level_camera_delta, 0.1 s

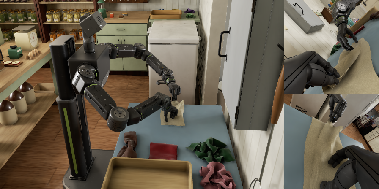R 136 902 1375, 0 100 -1, 66 1 75, 40, tips 13 13 104, 20 66 105, 5 66 105, -8 34 56, -18 33 49. L 189 882 1575, 16 85 -50, -24 53 81, 0, tips 12 -33 106, 20 -40 105, 7 -41 107, -9 -35 47, -18 -35 43. Base. Camera 1675, -1 47 88, 100 3 0

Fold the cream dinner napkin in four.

R500501500500500500501t500500501i501499500m500500500r500500500l500500499 L488497504496504500500t502484495i497506498m497509495r500500500l500500500 B500500500
